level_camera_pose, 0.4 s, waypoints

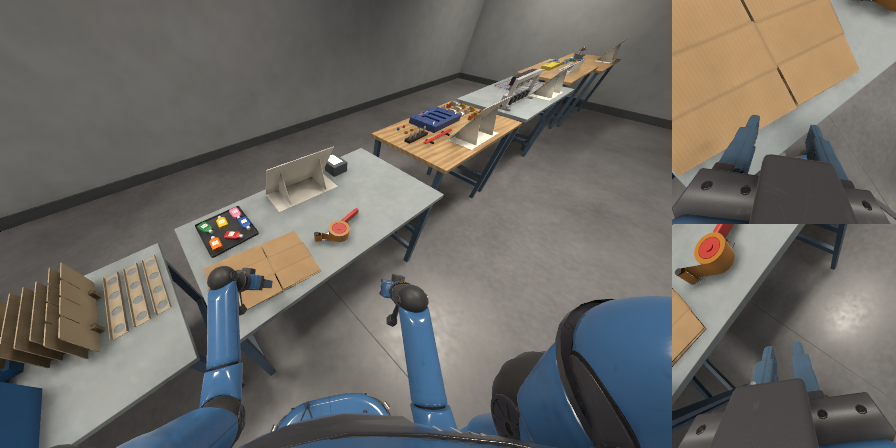R 187 733 387, -4 79 61, 99 12 -9, 22. L -283 771 410, 17 89 41, 98 -13 -12, 60. Base. Head -9 47. Camera 910, 0 73 68, 100 0 0
R547683347496579561599512491022 L429693352517589541598487488060 B500500500 E500500

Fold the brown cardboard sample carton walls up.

R548697343495591542598513484000 L432710356525595521596479483060
